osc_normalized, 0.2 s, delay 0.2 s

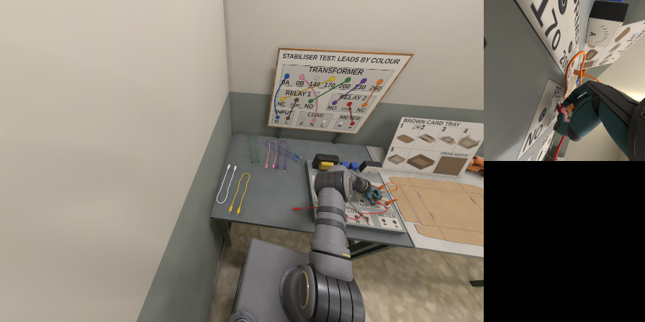R 502 -352 54, -54 -61 -58, 75 -66 0, 2, tips 13 28 91, 16 47 92, 6 38 53. Base. Camera 13 178 765, 62 17 -77, 26 -97 0

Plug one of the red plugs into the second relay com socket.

[0.008, 0.016, -0.022, 0.000, 0.000, 0.000, 1.00, 0.000, 0.000, 0.000, 0.000, 0.000, 0.000, 0.000, 0.000, 0.000, 0.000, 0.000, 0.000]
